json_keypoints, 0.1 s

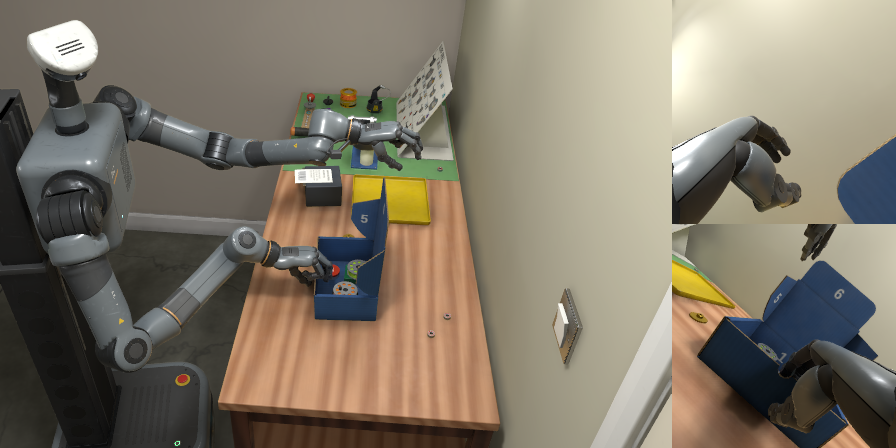R 564 -84 853, 42 -3 -90, 91 -1 43, 31, tips 17 23 123, 26 71 125, 6 70 125, -13 40 66. L 803 41 1114, 66 -11 -74, -73 14 -67, 40, tips 17 -18 123, 26 -75 125, 6 -75 125, -13 -40 67. Base. Camera 437 -1217 1893, 12 79 -61, 99 -13 3
{"right": {"points": [513.2, -80.9, 961.3, 541.1, -84.0, 841.8, 587.2, -84.7, 863.5], "thumb": [17.0, 23.0, 123.5], "index": [25.7, 70.7, 125.0], "middle": [5.6, 70.2, 124.7], "ring": [-13.1, 39.7, 66.4]}, "left": {"points": [723.9, 54.9, 1202.7, 781.2, 45.3, 1093.5, 825.0, 37.0, 1133.8], "thumb": [17.2, -18.2, 123.4], "index": [26.1, -74.6, 124.6], "middle": [5.6, -75.1, 124.8], "ring": [-13.1, -40.3, 66.5]}, "base": [0.0, 0.0, 0.000]}

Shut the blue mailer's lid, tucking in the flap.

{"right": {"points": [516.3, -83.4, 944.4, 541.6, -83.8, 824.3, 588.7, -85.1, 845.4], "thumb": [17.1, 22.4, 123.9], "index": [26.2, 71.3, 125.0], "middle": [5.6, 70.4, 124.7], "ring": [-13.1, 38.1, 69.9]}, "left": {"points": [722.7, 37.4, 1199.6, 780.3, 28.2, 1090.6, 823.9, 20.4, 1130.5], "thumb": [17.2, -18.2, 123.5], "index": [26.0, -73.9, 124.6], "middle": [5.6, -75.2, 124.0], "ring": [-13.2, -40.3, 66.6]}}
